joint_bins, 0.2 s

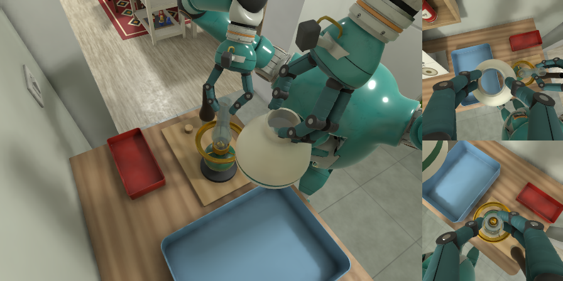R joints -21 128 95 113 -63 93 -42, 388 -210 305, 43 12 -89, 28 -96 0, 24, tips 0 -22 145, 12 15 146, -12 22 146. L joints 152 33 -56 54 -79 109 -65, 473 -52 449, 33 -26 -91, -64 -77 -1, 43, tips 0 30 145, 12 -27 146, -12 -33 147. Torso joints 417. Base. Camera 744 -2 721, -49 -33 -81, -59 80 3

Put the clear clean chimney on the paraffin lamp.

127 127 127 131 127 126 129 17 128 128 128 128 128 128 128 128 128 128 128 128 128 128 128 128 57 128 128 128 128 128 128 128 128 128 128 128 128 128
